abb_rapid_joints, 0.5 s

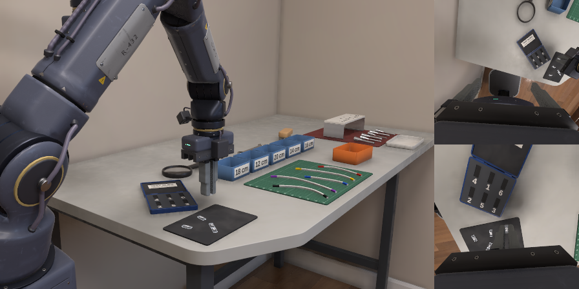R joints 4 34 0 96 -26 51 -59, 490 -263 50, 0 0 -100, 95 -32 0, 7. L joints -41 31 -6 72 -13 88 37, 446 6 288, 0 0 -100, 0 -100 0, 110. Torso joints 459. Camera -301 -672 358, 87 43 -23, 44 -90 1
T_ROB_R: MoveAbsJ [4.2,34.0,-0.5,95.9,-26.0,51.1,-59.4], vmax, fine, tool0;
T_ROB_R: g_MoveTo 6.9;
T_ROB_L: MoveAbsJ [-40.6,31.4,-6.2,72.2,-13.2,88.4,36.8], vmax, fine, tool0;
T_ROB_L: g_MoveTo 110.0;
Set_torso [459.5];

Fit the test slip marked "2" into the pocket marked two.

T_ROB_R: MoveAbsJ [-10.7,34.5,-5.1,104.3,-24.3,46.3,-25.9], vmax, fine, tool0;
T_ROB_R: g_MoveTo 4.4;
T_ROB_L: MoveAbsJ [-40.6,31.4,-6.2,72.1,-13.1,88.4,36.7], vmax, fine, tool0;
